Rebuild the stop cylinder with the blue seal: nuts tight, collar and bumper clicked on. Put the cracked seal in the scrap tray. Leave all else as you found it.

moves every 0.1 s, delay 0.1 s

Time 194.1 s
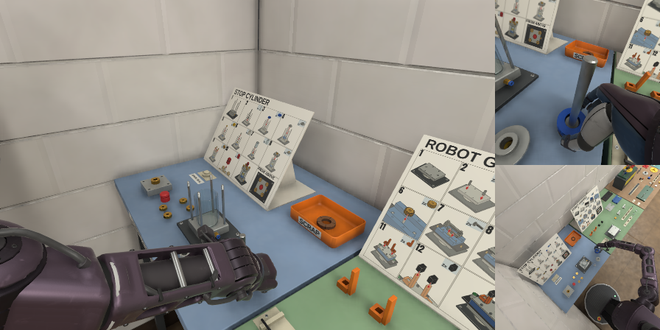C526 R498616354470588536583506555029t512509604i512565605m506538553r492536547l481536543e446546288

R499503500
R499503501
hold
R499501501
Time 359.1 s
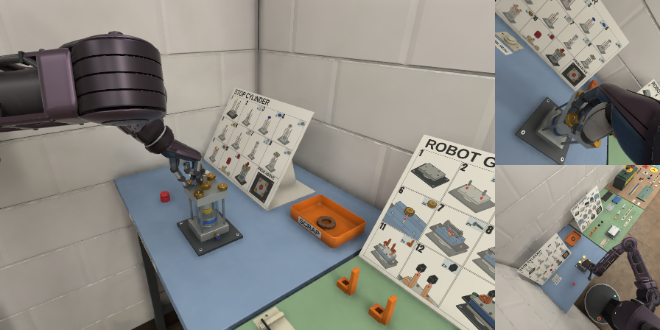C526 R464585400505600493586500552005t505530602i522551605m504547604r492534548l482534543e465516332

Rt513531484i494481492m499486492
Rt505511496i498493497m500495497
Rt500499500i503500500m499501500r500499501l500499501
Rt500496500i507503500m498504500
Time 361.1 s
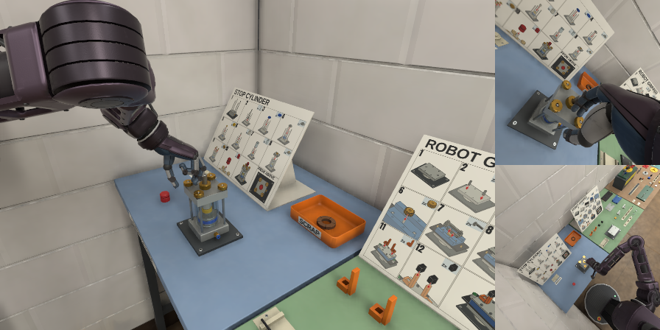C526 R465580391503600494592499540029t513518604i520560605m505560606r492534555l482533550e463509326

R506500497502519500500e498487513
R507499497502518500500e497486514
R507499497502518500500e497487514
R507499497502518500500e497488515
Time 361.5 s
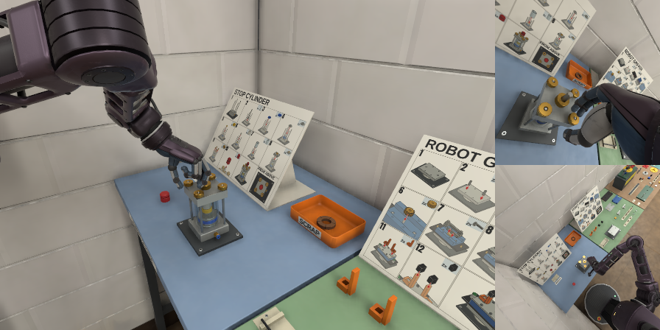C526 R468580389501600496599499516029t513518604i520560605m505560606r492534555l482533550e462504330

R507500498501519500500e497488516
R507502498501518500500e497489515
R506504498502517500500e497492515
R504508498502513500500e499498512
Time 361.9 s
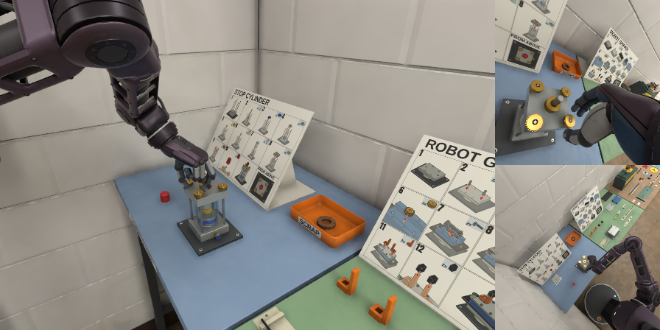C526 R471581388500600498600500490029t513518604i520560605m505560606r492534555l482533550e461499336

R502512499501508500500
R500510500
R499504501500501500500
hold
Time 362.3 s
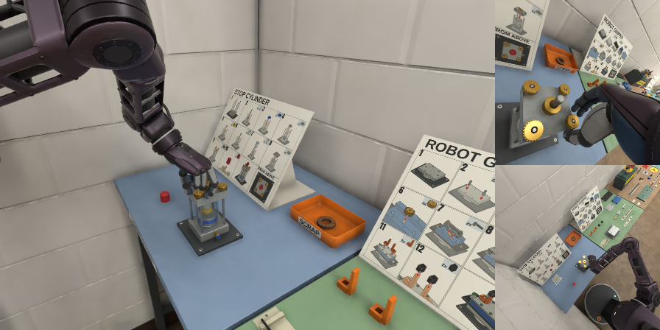C526 R472585388500600500598500480029t513518604i520560605m505560606r492534555l482533550e461500340

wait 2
R499500500
R500500501
R500499507
R499498513
R492499515e496494520
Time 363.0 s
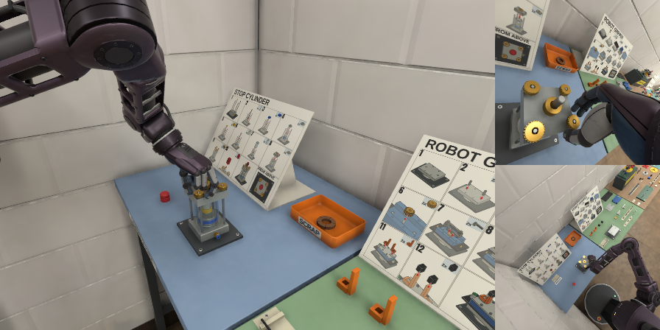C526 R472585388500600500598500480029t513518604i520560605m505560606r492534555l482533550e461500340

R485499512e493489522
R484499499e495490509
R487499485e498494493
R491500475m499494498
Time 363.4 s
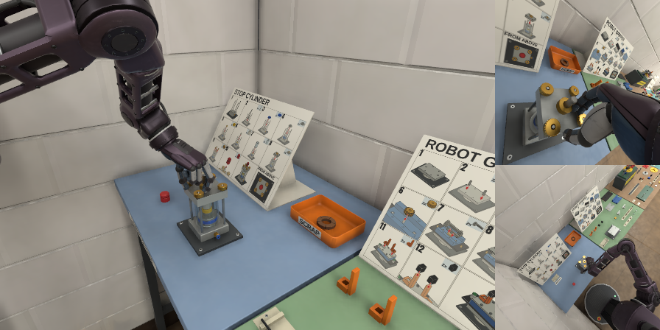C526 R469584393500600500598500480032t513518604i520560605m506565607r492534555l482533550e459497347

R494500472m497489497
R510500477m497486497
R526500486i496490499m499494498
R528500503m500500501
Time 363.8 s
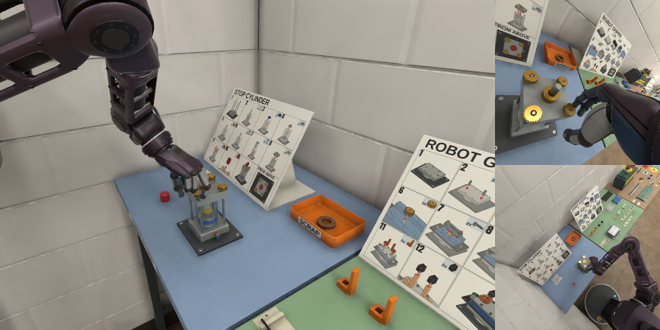C526 R469584384500600500598500481030t513518604i521564606m505559605r492534555l482533550e460496339

R517501515i500499500m501503501
R506500522i500501500e499500519
R500499524
R485499524t513503501
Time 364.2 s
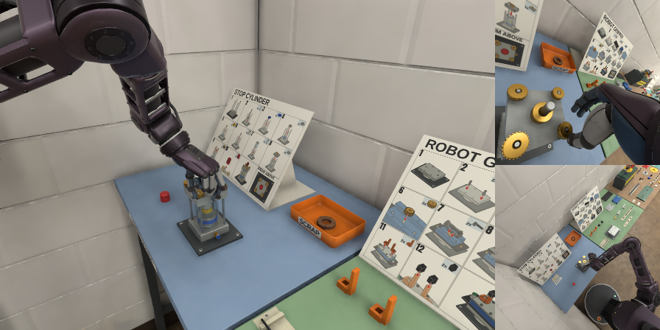C526 R477585386499600499598501480031t502516603i520559605m505560605r492534555l482533550e460498340

R471499521t519504502
R472500505t516506501
R482500486t502502500
R490500474t498500500
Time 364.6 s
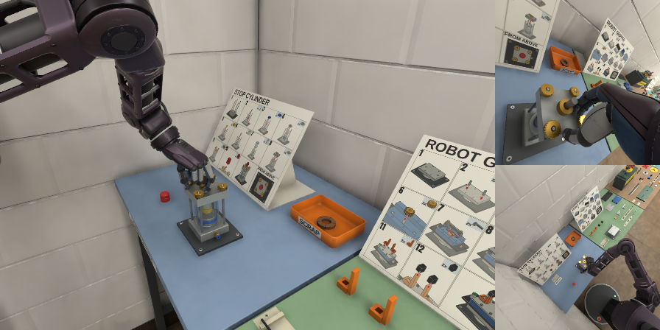C526 R469585393500600500598500480030t515519605i519561605m506563606r492534555l482533550e459497347

R495500469t496499500m498493499e501497480
R510500473m495487498e501498478
R526500478m496484497e501501480
R527499498i497494500m499496499e501503494
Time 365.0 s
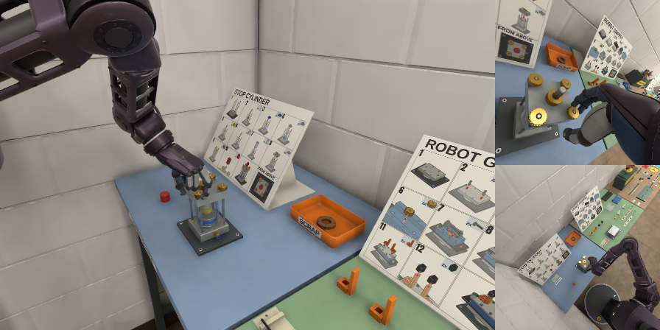C526 R469585385500600500598500481032t513519605i522565606m506562606r492534555l482533550e460496340

R517500515i500499500m500501500
R507501524m501503501
R500500525
R485499524t513502501
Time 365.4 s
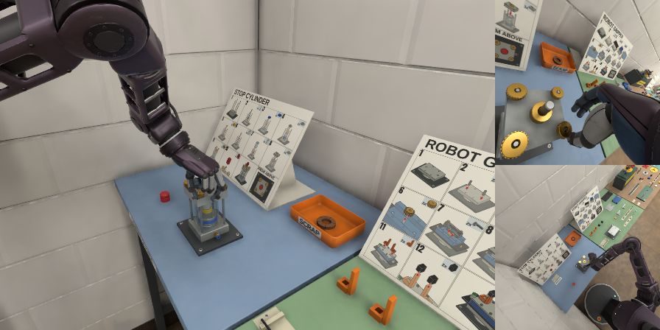C526 R477585386499600499598500480030t501517603i520560605m505559605r492534555l482533550e460497340

R471499519t519506501m500501500
R472501503
R482500485t501501500e499496494
R490500474t497500500
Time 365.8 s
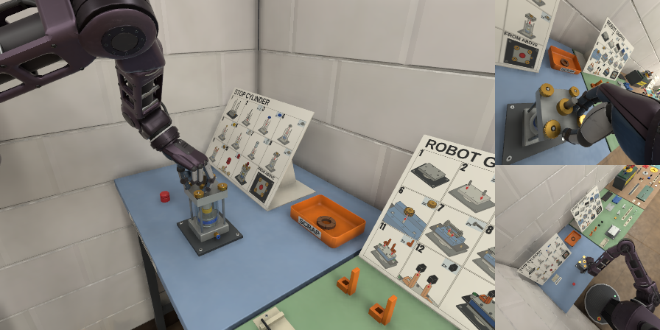C526 R469585393500600500598500480031t516519604i520561605m506564606r492534555l482533550e459497347

R494500471m498491498
R510500476m497486497
R526500484i496492499m498489497e504507476
R527499501i498493499m499499500e503507491
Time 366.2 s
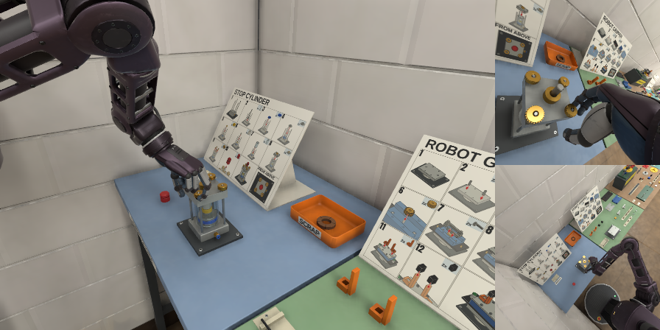C526 R469585384500600500598500481031t513519604i521565606m506560605r492534555l482533550e460496340

R517500515i499498500m500502501
R506500523i500500501m501503501
R502500523
R494499518t512505501i500501500m500501500
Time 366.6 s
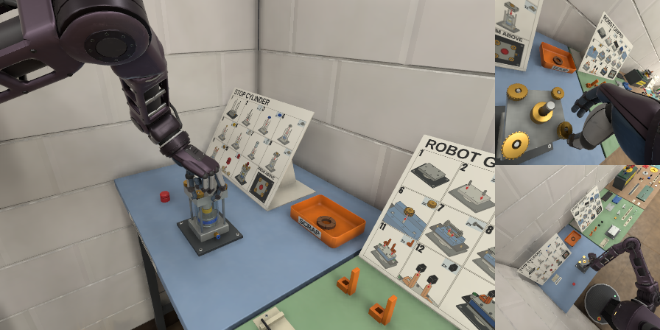C526 R477585386499600499598500480032t502514604i519559605m505559605r492534555l482533550e460498340

R488499511t517509501
R489500503500497500500t510509500
R493500499500492500500t501502500
R497499497500487500500t497499500
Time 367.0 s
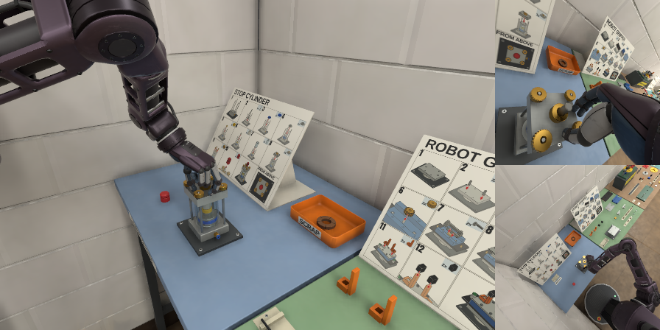C526 R474585391500600500598500482028t516519605i520560605m505560605r492534555l482533550e460499344

R497499497500484500500
R498499498500482500500
R498500498500481500500e502506477
R498500498500480500500t499500500e503511472
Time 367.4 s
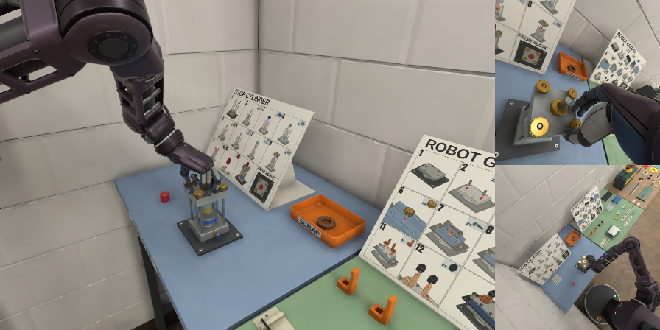C526 R473585390500600500600500502029t513519605i519560605m505560605r492534555l482533550e460498338

R498500497500480500500e503515468
R498499497500481500500e502515469
R498499497500482500500e500514471
R498500498500481500500e499515471
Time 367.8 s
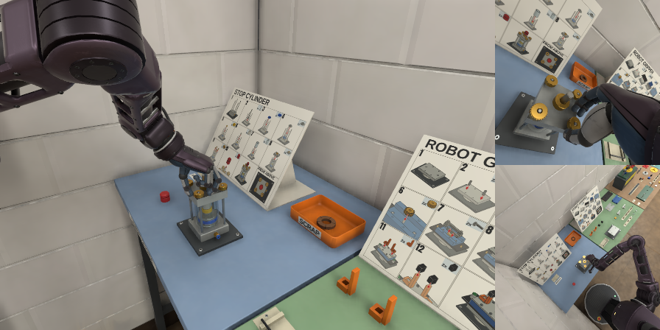C526 R473585389500600499596500529029t513518604i519560605m505560605r492534555l482533550e462503327

R498500498501482500500e498515472
R499499498501485500500
R499500498500490500500e498508484
R499500500500494500500
